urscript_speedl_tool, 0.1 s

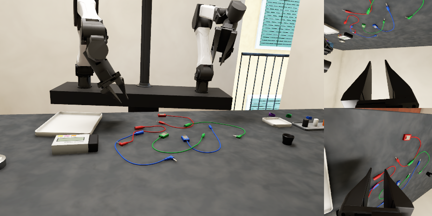R -129 207 816, 53 85 -2, 84 -52 14, 25. L 208 66 887, -34 55 -76, 94 18 -29, 27. Camera 1109, 1 28 96, 100 -5 0

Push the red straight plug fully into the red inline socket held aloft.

speedl(in_tool([-0.092, 0.150, 0.064, 0.41, -0.16, -1.19]), a=5) # right
rq_move(170) # right
speedl(in_tool([-0.002, 0.003, 0.009, -0.01, 0.02, 0.02]), a=5) # left
rq_move(163) # left
